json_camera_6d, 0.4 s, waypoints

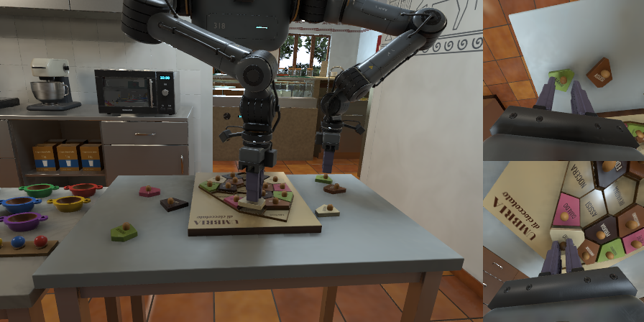R 31 80 716, -3 96 29, 38 -25 89, 14. L 283 21 984, -3 96 29, -23 28 -93, 33. Base. Camera 349, 3 -96 -29
{"right": {"position": [0.031, 0.080, 0.716], "rotation": [-0.923, -0.137, 0.361, 0.385, -0.255, 0.887], "gripper": 0.014}, "left": {"position": [0.283, 0.021, 0.984], "rotation": [0.972, 0.100, -0.214, -0.234, 0.279, -0.931], "gripper": 0.033}, "base": [0.000, 0.000, 0.000]}

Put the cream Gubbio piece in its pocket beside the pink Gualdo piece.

{"right": {"position": [0.030, 0.090, 0.717], "rotation": [-0.923, -0.137, 0.359, 0.383, -0.255, 0.888], "gripper": 0.010}, "left": {"position": [0.282, 0.035, 0.988], "rotation": [0.972, 0.100, -0.214, -0.234, 0.279, -0.931], "gripper": 0.033}, "base": [0.000, 0.000, 0.000]}
